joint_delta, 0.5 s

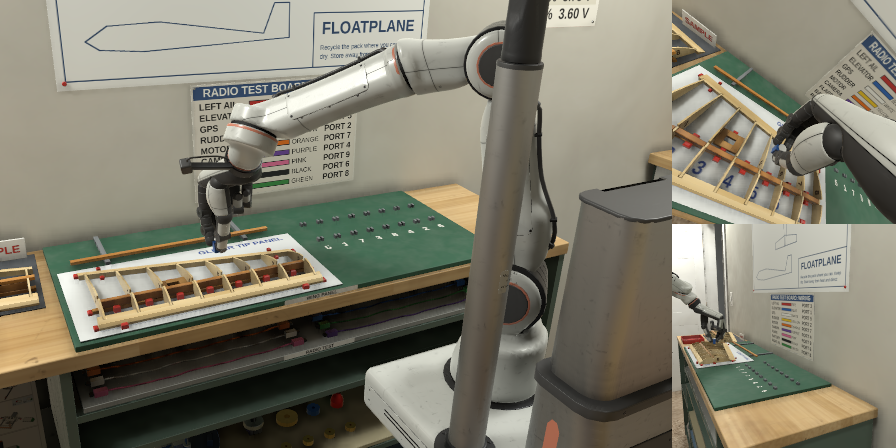R joints -44 2 114 -55 49 59, 516 326 102, 3 0 -100, 100 -2 3, 9, tips 22 52 177, 34 82 178, 9 82 178, -14 59 83, -31 57 76. Torso joints 427. Camera -654 720 669, 80 -45 -40, -47 -88 4

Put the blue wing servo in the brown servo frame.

R428603403472529559491t501505499i499497499m500498499r500500500l500500500
